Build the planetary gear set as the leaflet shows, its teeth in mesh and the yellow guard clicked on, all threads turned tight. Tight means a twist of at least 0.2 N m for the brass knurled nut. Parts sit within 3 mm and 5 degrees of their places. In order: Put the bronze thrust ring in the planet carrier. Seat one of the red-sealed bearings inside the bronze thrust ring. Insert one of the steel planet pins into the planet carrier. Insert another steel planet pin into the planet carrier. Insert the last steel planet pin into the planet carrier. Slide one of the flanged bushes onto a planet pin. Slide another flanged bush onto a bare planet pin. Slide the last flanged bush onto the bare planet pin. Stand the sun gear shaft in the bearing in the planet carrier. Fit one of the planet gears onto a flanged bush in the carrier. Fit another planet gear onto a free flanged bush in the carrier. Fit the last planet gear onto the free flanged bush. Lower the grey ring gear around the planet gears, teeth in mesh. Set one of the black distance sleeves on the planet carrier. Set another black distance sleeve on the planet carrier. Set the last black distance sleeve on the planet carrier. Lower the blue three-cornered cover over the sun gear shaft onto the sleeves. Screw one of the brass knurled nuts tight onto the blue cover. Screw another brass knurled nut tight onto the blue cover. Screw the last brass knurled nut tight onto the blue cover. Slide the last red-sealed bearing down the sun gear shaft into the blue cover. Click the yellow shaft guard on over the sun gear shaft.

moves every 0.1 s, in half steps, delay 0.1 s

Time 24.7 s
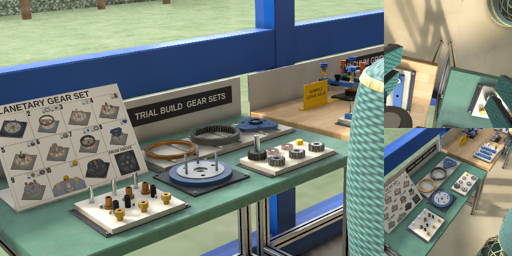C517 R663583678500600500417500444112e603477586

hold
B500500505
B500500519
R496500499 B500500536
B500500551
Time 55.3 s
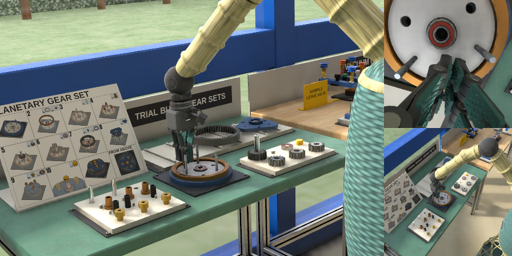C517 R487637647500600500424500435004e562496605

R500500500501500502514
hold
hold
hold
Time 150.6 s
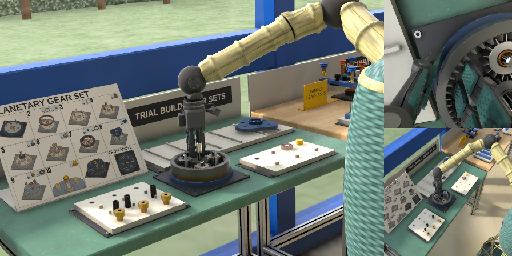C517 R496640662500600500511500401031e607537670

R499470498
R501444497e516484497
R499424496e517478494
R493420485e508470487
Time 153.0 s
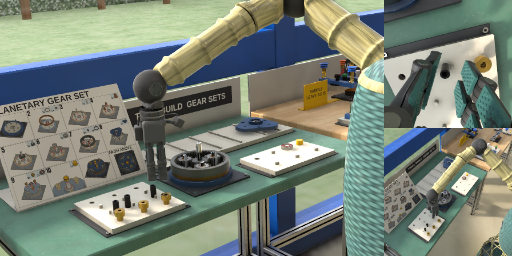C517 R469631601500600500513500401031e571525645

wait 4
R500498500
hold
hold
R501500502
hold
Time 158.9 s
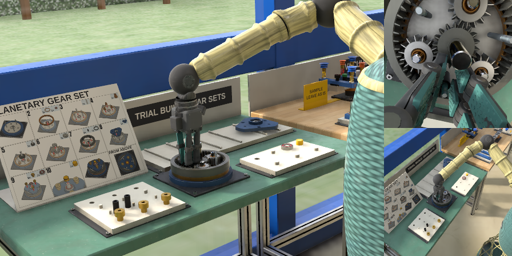C517 R491634637501600500560499420015e600535667

hold
hold
R500498500500500500510
R500498500500500500508
hold
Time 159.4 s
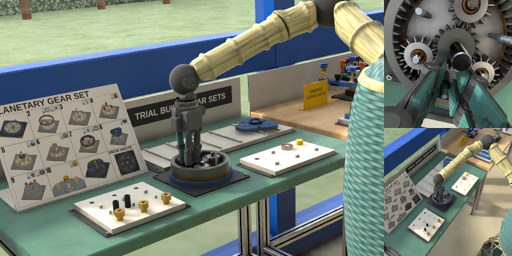C517 R491634637501600500560499420021e600536667

R501500497
R501498497
R499486498
R497470499
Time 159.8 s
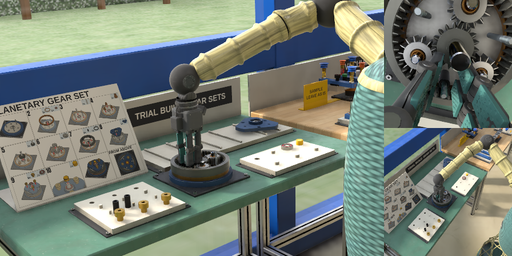C517 R491634637501600499560499420023e600535667

R490448489500504500500
R479436475500512500509e489470480
R460448456502522499500e463472470
R444470439502530499500e439474461
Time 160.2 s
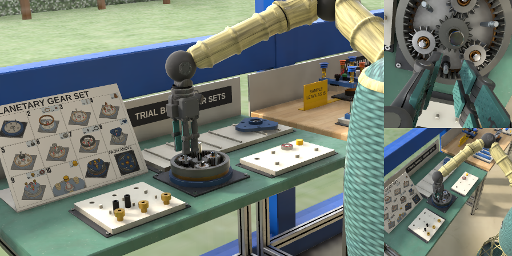C517 R488623634500600499555499417032e600531664

R434490429500536500500e426478455
R434500429500536500500e425482451
R436504429500536500500e424486449
R436506429501536502500e426490449
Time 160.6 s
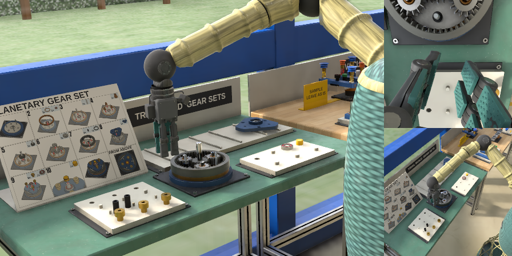C517 R474621619501600500532500405032e585526655

R435508425501538502500e425492445
R436510429500538500500e428496444
R434512427499536503500e427498440
R434518429499536503500e429502439
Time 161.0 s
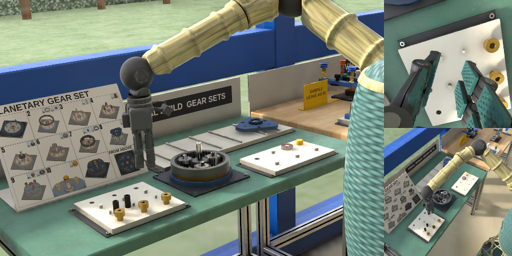C517 R460623603501600500504500400032e568524643

R439522432501534502500e432508441
R444526439501532502500
R463526458501522502500
R480522477500512500500
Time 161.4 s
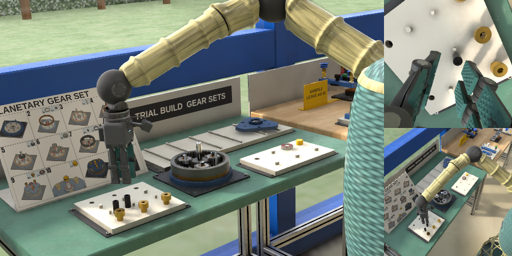C517 R447628589501600500479500402032e553525630

R494512494
R499504498
hold
hold
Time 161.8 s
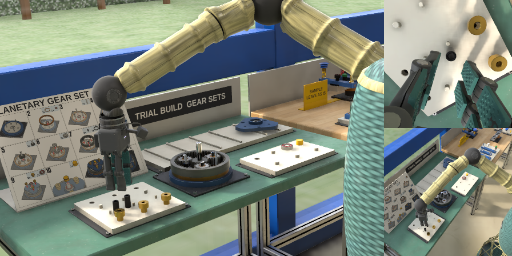C517 R446630587501600500476500403032e550527626

R501500502
hold
R501502502
hold
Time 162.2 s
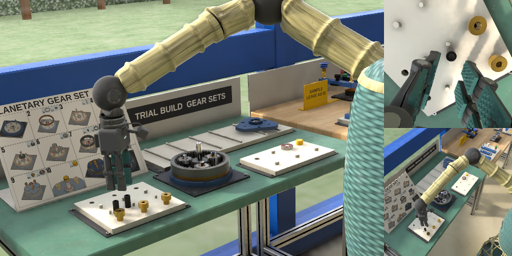C517 R446630588501600500477500403032e550527626

hold
hold
R500506500500500500491
R500514500
R500524500
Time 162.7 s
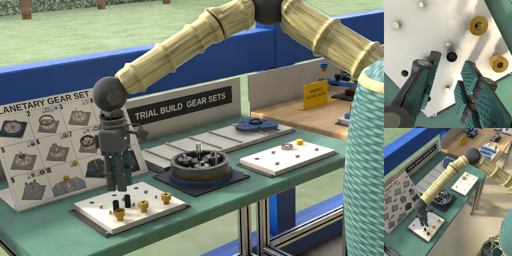C517 R446632588501600500477500403025e550527627

R502528499501500502500e496516508
R502526499e496514508
R500516500
R499508498
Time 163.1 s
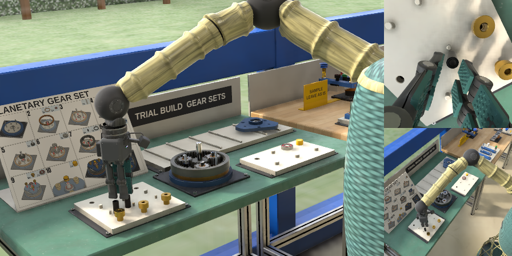C517 R446637588500600500477500403023e549530628

hold
R500500500
R500500500500500500485
R500500500
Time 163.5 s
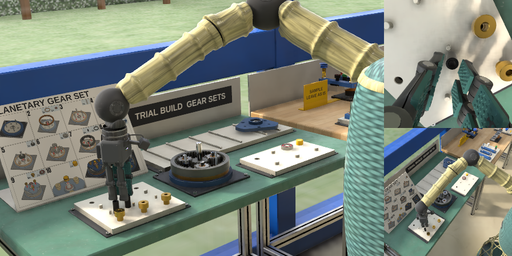C517 R446638588500600500477500403023e548530627

hold
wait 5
R499498498
hold
R499498498
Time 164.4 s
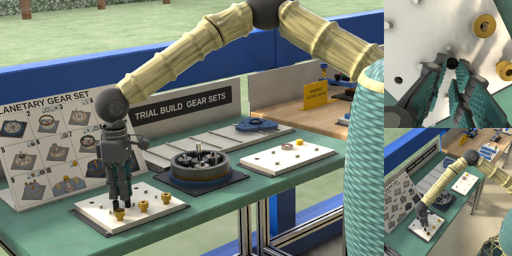C517 R446638588500600500477500403015e548530627

hold
hold
R500488500
R502476499
R510464505
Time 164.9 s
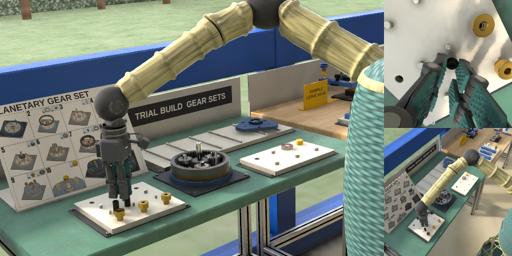C517 R446636587500600500477500403015e548530627

R520460516500502500500
R542460537e547474533
R562464553499504498500e566472545
R573466562497506499500e575470549
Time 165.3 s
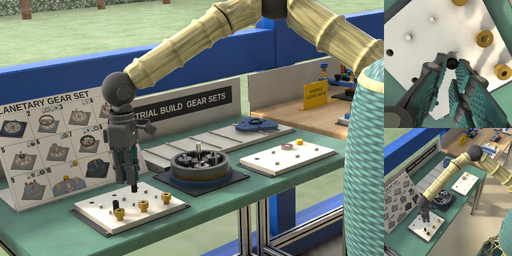C517 R453628593499600500475500403015e555524630

R575470561499506498500e578470545
R576472563502506499500e580472545
R577476565501506497500e582478544
R577478567499506498500e584482544
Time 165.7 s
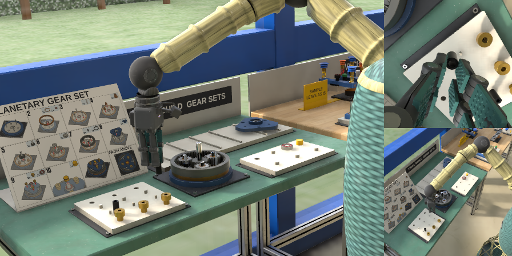C517 R469622607499600500471500404015e572518641

R577480567499506498500e585484541
R579480566499506498500e587486539
R579482566499506498500e588490536
R577486567502506499500e587494534
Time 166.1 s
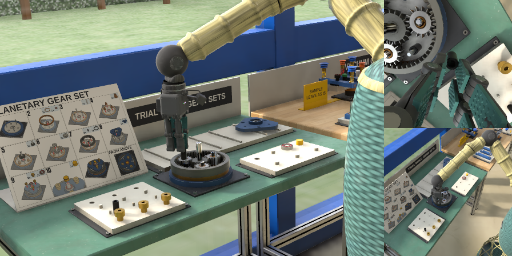C517 R486617621499600499467499406015e591514650

R577490565502506499500e584500531
R573496562499506498500e579504528
R565506554499504498500e567508524
R542514539e541508516
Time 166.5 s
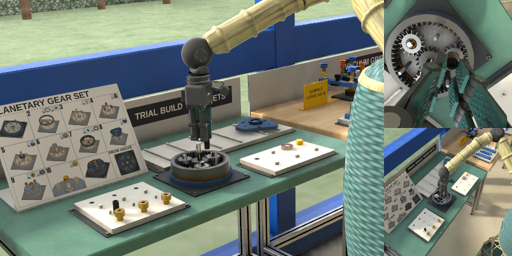C517 R502616635499600499463499407015e610514657

R521518518501502497500e518508509
R506512506
hold
hold
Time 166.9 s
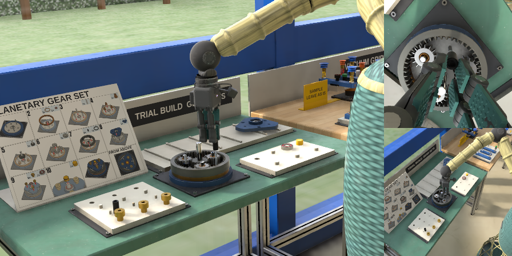C517 R506619639500600500462500408015e616516660

hold
R499504498503500501500
R499510498
R499512498
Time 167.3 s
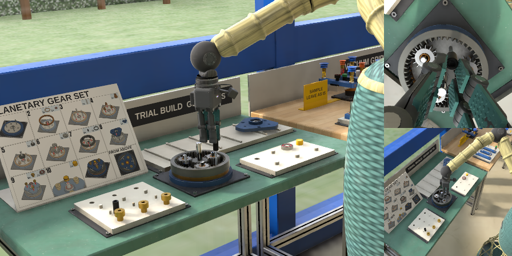C517 R507620639500600501462501408015e616515660

R499512498
R499518498
R502524499
R500532500
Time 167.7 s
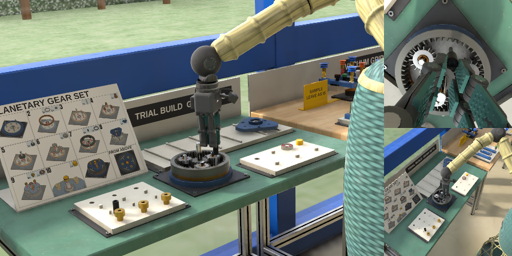C517 R506623639500600501462501408015e615516660

R500538500e485514507
R500540500e485516507
R499536498e487514506
R499526498e489510504
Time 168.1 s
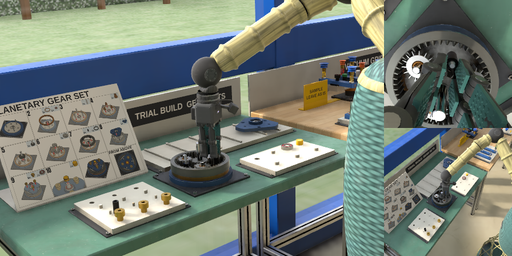C517 R506632639500600501462501408015e612519661

R500516500e492506503
Re496504501
hold
hold
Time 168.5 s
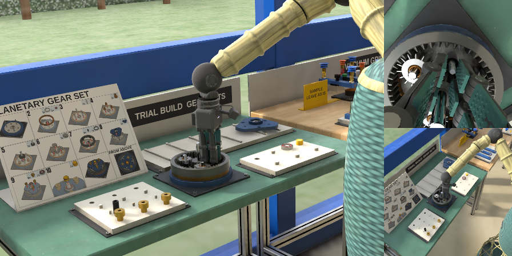C517 R506634639500600501462501408015e610520662

R499502498502500499510
R499502498502500499508
hold
hold
R500500500
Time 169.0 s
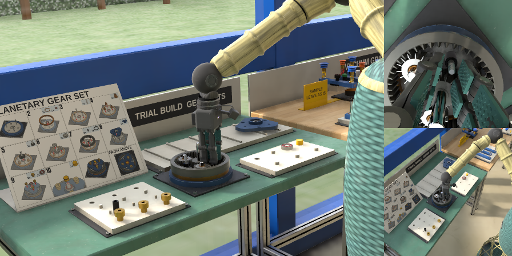C517 R506634639500600502462501408023e610520661

R500490500
R500472500
R499444498e521486495
R497426497e525480494
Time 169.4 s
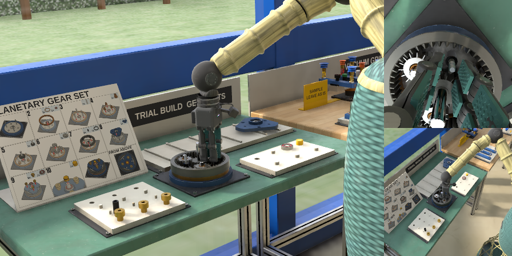C517 R506632639500600501462501408023e611518661

R488430489500496500500
R475444477500492500509
R454466456499484498500
R436484441499480498500e434498478
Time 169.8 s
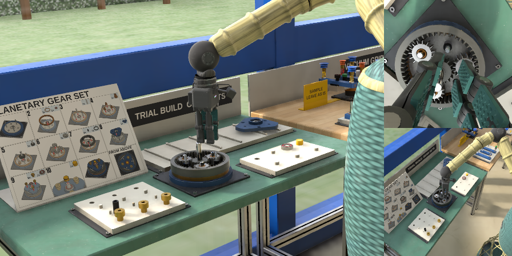C517 R504618637499600502464501407023e613514658

R427498432500476500500e421506478
R423504429498474501500e418510475
R425506428498474501500e417510473
R425510428500474500500e416514471
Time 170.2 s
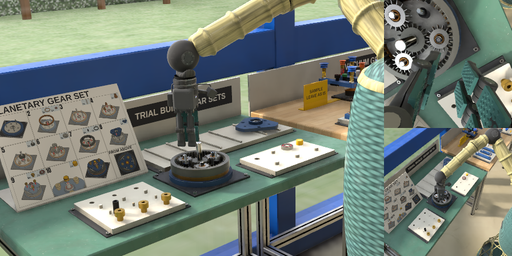C517 R489616623500600501481501402032e597514653

R424512430501474502500e418516468
R424514430499476503500e419520466
R425514428498476501500e420522463
R425516428498474501500e420526461
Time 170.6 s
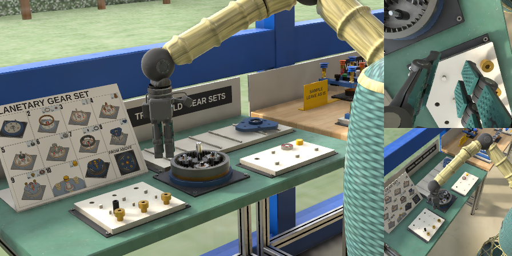C517 R473618608500600501500501400032e579517645

R424516430501474502500e422528461
R427518434501476502500e425530460
R428520431498476501500e426534455
R428524431498476501500e428538455
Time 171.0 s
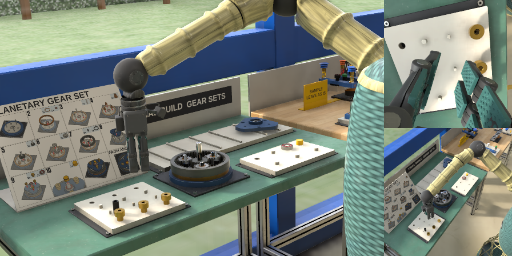C517 R457622593500600500519500402032e561524636

R433526438501478502500e433538457
R442528446501480502500
R460526463501486502500
R479522482501494502500
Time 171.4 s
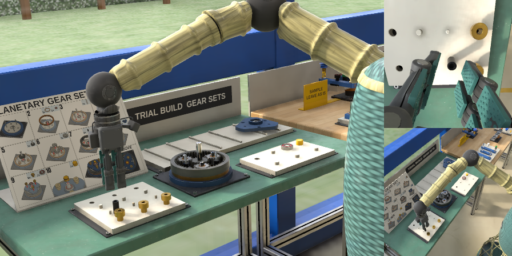C517 R442627579501600500535500406032e546532626

R494512496499498503500
R499502498
hold
hold
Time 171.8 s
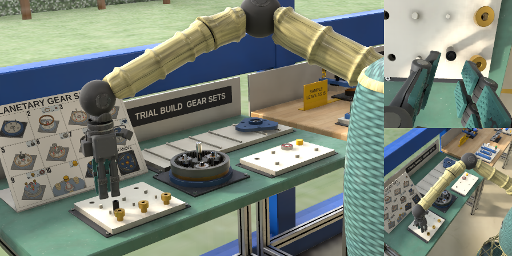C517 R440630576500600499538500408032e543534624

R501500502
hold
hold
hold
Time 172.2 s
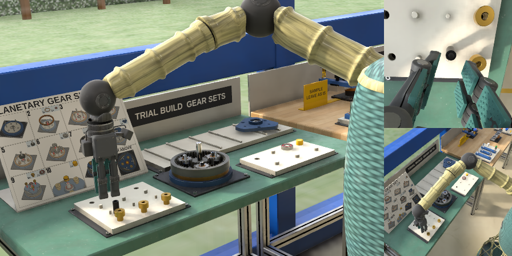C517 R440630576500600499538500408032e543534625

R500506500
R501514502
R501524502
R502530499
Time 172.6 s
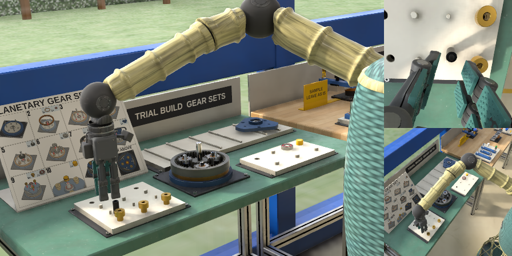C517 R440632577499600499538500407032e543535625

R502526499e492516503
R500516500e494514502
R500508500e496508501
R500504500
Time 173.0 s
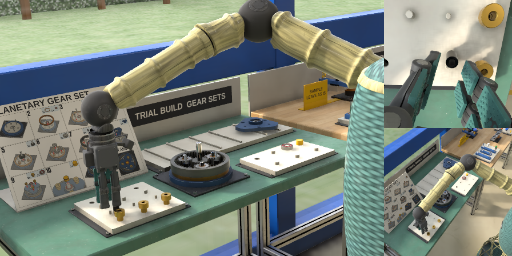C517 R440637577500600499538500407032e542537625

hold
hold
R500500500502500499476
hold
hold
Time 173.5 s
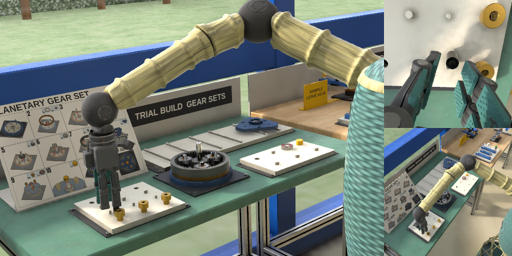C517 R440638577500600500538500407026e542538625

hold
hold
hold
R502488499
R503476501500498500500
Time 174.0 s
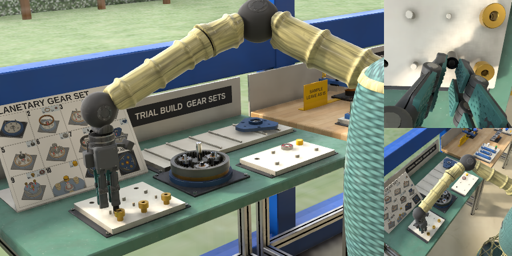C517 R440638577500600500538500407015e542537625

R508464510500494500500
R518460521499488498500
R536460545499478498500e544486544
R551466563500470500500e559492563
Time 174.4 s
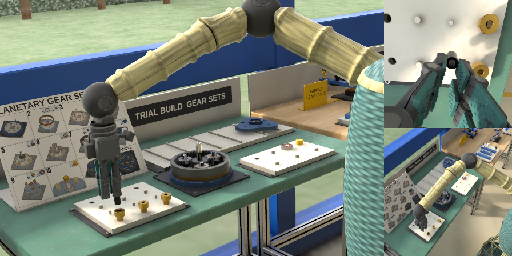C517 R442631579500600500542500409015e545534626

R556470572498466501500
R555474570499462498500
R553478569501462497500e561498556
R556480572501464497500e566502558
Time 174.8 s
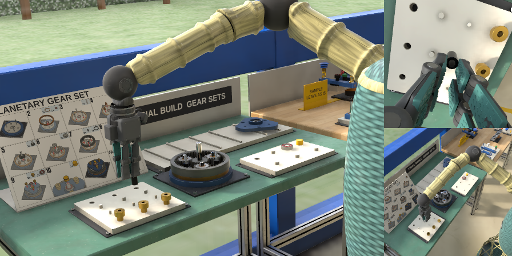C517 R453624594499600499563500423015e559532640

R556482574499464498500e568506557
R556482572500464500500e568504553
R554484568500464500500e569506549
R554484568499464498500e568508545
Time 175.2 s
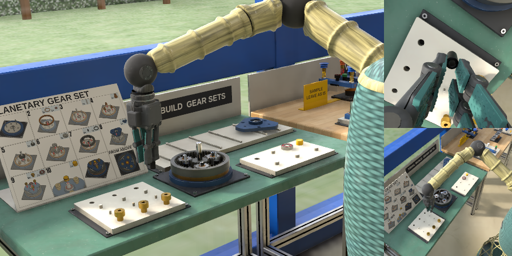C517 R465620610499600500582500443015e574533652

R556484572499464498500e569510542
R556486572502464499500e570510540
R555488570502464499500e570512538
R555488570500464500500e569514536
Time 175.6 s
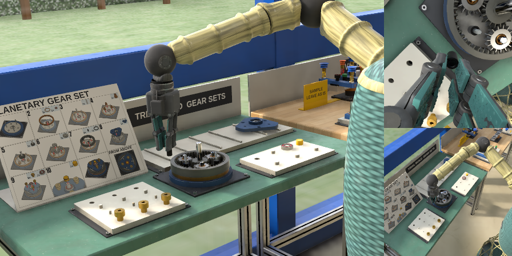C517 R477617625500600500595500468015e589535662

R556490572499464498500e568518534
R556494572499464498500e568520532
R553500569500464500500e565522529
R548508562502468499500e559522525
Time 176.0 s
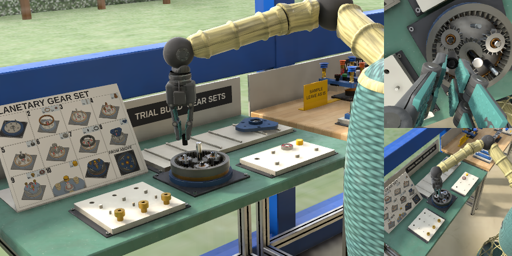C517 R489615641500600499600500495015e605539670

R535516543502478499500
R518518523500488500500
R505512509
hold
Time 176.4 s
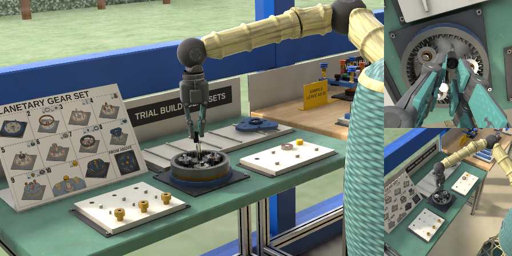C517 R497618651499600499599501512015e614543674

R499498498502500499500
hold
R499500498
R501506497499500503500
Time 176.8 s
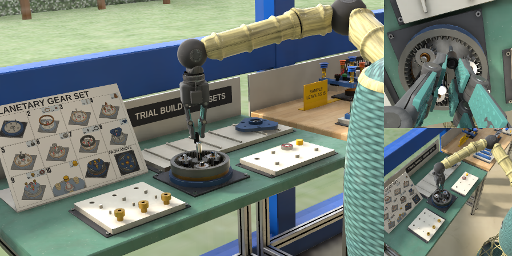C517 R497619651500600500599500513015e614543674

R502510499
R502510499
R499512498
R499518498
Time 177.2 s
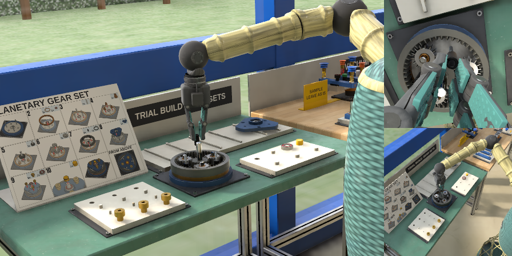C517 R497620651499600499599502513015e615543674

R500524500
R500532500501500502500e500518506
R500536500e498522507
R500538500
